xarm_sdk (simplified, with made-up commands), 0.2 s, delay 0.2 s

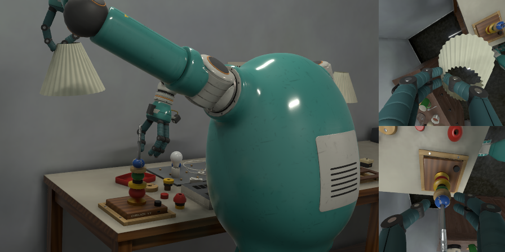R 370 115 195, 0 33 -94, -100 1 0, 42, tips 0 -30 146, 12 30 147, -12 29 147. L 391 423 502, 13 17 -98, -61 -76 -22, 0, tips 0 9 145, 12 -6 146, -12 -5 146. Base. Camera -885 1181 601, 70 -69 -19, -69 -72 7
right.set_servo_cartesian([370.3, 115.0, 194.6, 179.9, 19.3, -90.3])
right.set_gripper_position(283)
right.move_thumb(0.0, -29.9, 145.6)
right.move_index(11.5, 29.5, 147.1)
right.move_middle(-11.5, 29.0, 146.9)
left.set_servo_cartesian([390.6, 423.4, 501.7, -167.6, 0.4, -38.6])
left.set_gripper_position(0)
left.move_thumb(0.0, 8.8, 144.9)
left.move_index(11.5, -6.4, 146.3)
left.move_middle(-11.5, -5.4, 146.2)
base.move(0.0, 0.0, 0.0)

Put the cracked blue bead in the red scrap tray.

right.set_servo_cartesian([370.5, 146.3, 169.8, 180.1, 19.4, -90.4])
right.set_gripper_position(286)
right.move_thumb(0.0, -29.8, 145.9)
right.move_index(11.5, 29.5, 146.2)
right.move_middle(-11.5, 29.1, 147.2)
left.set_servo_cartesian([390.5, 423.7, 502.2, -167.6, 0.3, -38.7])
left.move_thumb(0.0, 1.9, 141.6)
left.move_index(11.5, -1.4, 144.3)
left.move_middle(-11.5, -0.4, 144.3)
base.move(-0.1, 0.0, 0.0)
